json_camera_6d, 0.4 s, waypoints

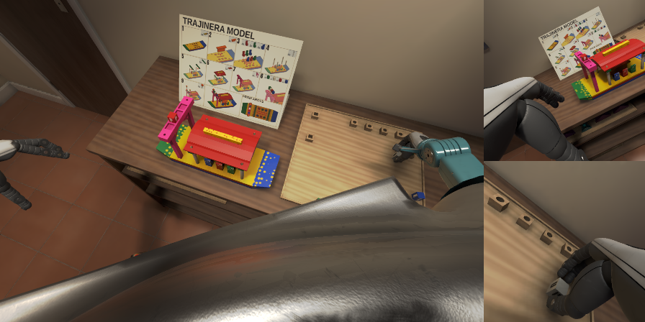R 541 -24 740, 2 43 90, 53 -77 36, 33, tips 15 23 124, 21 71 125, 4 71 125. L -415 36 450, 29 50 82, -27 86 -43, 96, tips 15 12 123, 21 -106 124, 4 -106 125. Base. Head -17 63. Camera 680, 0 -45 -89
{"right": {"position": [0.541, -0.024, 0.740], "rotation": [-0.851, -0.468, 0.239, 0.526, -0.771, 0.359], "gripper": 0.033, "thumb": [0.015, 0.023, 0.124], "index": [0.021, 0.071, 0.125], "middle": [0.004, 0.071, 0.125]}, "left": {"position": [-0.415, 0.036, 0.450], "rotation": [0.920, 0.095, -0.381, -0.269, 0.860, -0.435], "gripper": 0.096, "thumb": [0.015, 0.012, 0.123], "index": [0.021, -0.106, 0.124], "middle": [0.004, -0.106, 0.125]}, "base": [0.000, 0.000, 0.000], "head": [-0.301, 1.099]}

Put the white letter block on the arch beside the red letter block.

{"right": {"position": [0.541, -0.024, 0.740], "rotation": [-0.850, -0.469, 0.239, 0.526, -0.772, 0.357], "gripper": 0.023, "thumb": [0.015, 0.028, 0.124], "index": [0.021, 0.067, 0.125], "middle": [0.004, 0.066, 0.125]}, "left": {"position": [-0.415, 0.036, 0.450], "rotation": [0.920, 0.094, -0.381, -0.267, 0.861, -0.434], "gripper": 0.096, "thumb": [0.015, 0.012, 0.123], "index": [0.021, -0.106, 0.124], "middle": [0.004, -0.106, 0.125]}, "base": [0.000, 0.000, 0.000], "head": [-0.299, 1.096]}
